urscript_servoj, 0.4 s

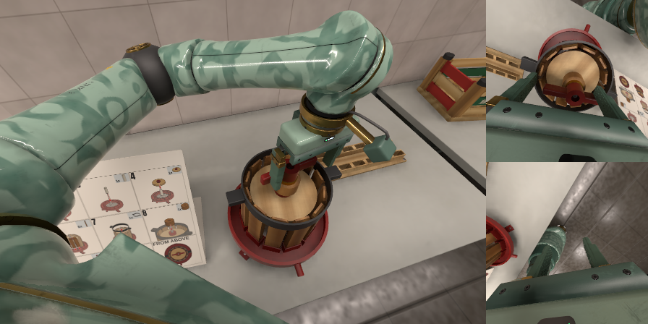R joints 132 70 -127 124 -111 99 -160, 367 -329 1105, 0 0 -100, -1 -100 0, 60. L joints 84 18 -74 110 135 -133 11, 375 32 1105, -1 0 -100, -78 62 0, 110. Torso joints 403. Base. Head 25 52. Camera 113 32 1433, 56 26 -79, 43 -90 0
servoj([2.3025, 1.2230, -2.2244, 2.1654, -1.9346, 1.7202, -2.7996]) # right
rq_move(116) # right
servoj([1.4732, 0.3150, -1.2909, 1.9280, 2.3518, -2.3181, 0.1921]) # left
rq_move(1) # left
set_torso([0.403])
set_base([0.000, 0.000, 0.0000])
set_head([0.4436, 0.9062])

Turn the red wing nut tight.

servoj([2.3010, 1.2177, -2.2227, 2.1652, -1.9329, 1.7192, -2.7950]) # right
servoj([1.4678, 0.3422, -1.2852, 1.9348, 2.3533, -2.3219, 0.1710]) # left
rq_move(0) # left
set_base([0.000, 0.000, 0.0002])
set_head([0.4410, 0.9062])
